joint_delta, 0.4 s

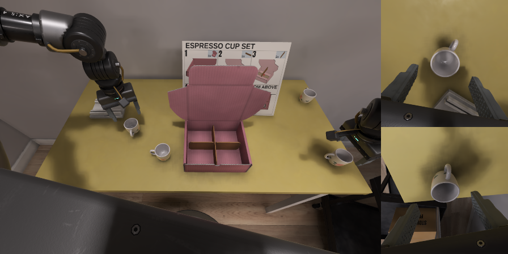R joints 119 45 -139 119 -72 -11 -135, 471 -446 105, 14 -35 -93, 93 38 0, 80. L joints 113 48 -122 120 -70 5 15, 449 339 109, 0 0 -100, -60 80 0, 79. Torso joints 698. Base. Camera 121 15 583, 56 13 -82, 22 -98 0

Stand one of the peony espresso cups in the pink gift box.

R497498500500500496502500 L484500497497508486502500 B500500500
